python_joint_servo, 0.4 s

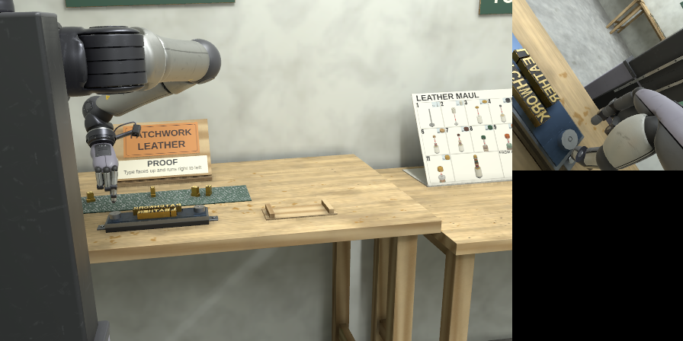R joints 87 36 69 100 114 90 51, 353 -93 76, 0 0 -100, -99 -16 0, 20, tips 12 17 105, 13 62 106, 5 36 62, -8 33 55. Torso joints 837. Base. Camera -767 -273 435, 95 -12 -28, -14 -99 -3
arm.servo_j([1.516, 0.625, 1.209, 1.752, 1.982, 1.576, 0.897])
arm.gripper.move(0.020)
arm.move_thumb(0.012, 0.017, 0.105)
arm.move_index(0.013, 0.062, 0.106)
arm.move_middle(0.005, 0.036, 0.062)
arm.move_ring(-0.008, 0.033, 0.055)
torso.move(0.837)
base.move(0.000, 0.000, 0.000)

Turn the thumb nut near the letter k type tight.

arm.servo_j([1.593, 0.485, 1.142, 1.841, 1.781, 1.737, 0.474])
arm.move_index(0.012, 0.062, 0.106)
arm.move_middle(0.005, 0.037, 0.062)
arm.move_ring(-0.009, 0.033, 0.056)
